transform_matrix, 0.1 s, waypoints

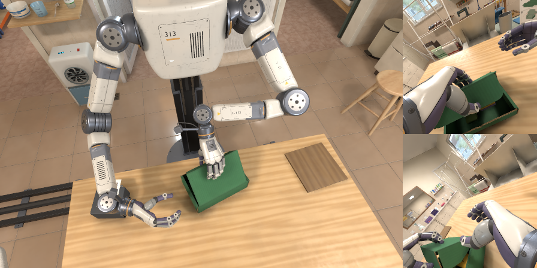R 543 -142 973, -27 95 -14, 96 27 0, 52, tips 15 13 124, 21 80 125, 4 80 125, -12 81 122, -27 83 109. L 428 -2 960, 16 -17 -97, -96 -27 -11, 55, tips 16 -10 125, 21 -80 126, 4 -82 125, -13 -82 122, -28 -79 109. Base. Camera 804 -64 1762, -56 8 -82, 19 98 -4
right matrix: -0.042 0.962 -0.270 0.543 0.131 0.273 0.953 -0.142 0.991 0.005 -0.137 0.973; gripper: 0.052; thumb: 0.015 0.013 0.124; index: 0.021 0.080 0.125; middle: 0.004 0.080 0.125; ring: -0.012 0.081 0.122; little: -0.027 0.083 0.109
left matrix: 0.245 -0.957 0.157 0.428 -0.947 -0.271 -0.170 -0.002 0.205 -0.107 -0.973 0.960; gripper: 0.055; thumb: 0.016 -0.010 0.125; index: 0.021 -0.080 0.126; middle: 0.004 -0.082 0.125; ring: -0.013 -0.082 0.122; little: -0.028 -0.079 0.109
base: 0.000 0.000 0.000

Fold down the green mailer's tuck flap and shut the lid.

right matrix: -0.037 0.960 -0.277 0.542 0.119 0.280 0.953 -0.141 0.992 0.002 -0.124 0.973; index: 0.021 0.080 0.126; ring: -0.012 0.080 0.122
left matrix: 0.236 -0.941 0.241 0.422 -0.950 -0.275 -0.145 -0.004 0.203 -0.195 -0.960 0.950; gripper: 0.041; thumb: 0.016 -0.016 0.124; index: 0.021 -0.078 0.126; middle: 0.004 -0.078 0.125; ring: -0.013 -0.080 0.122
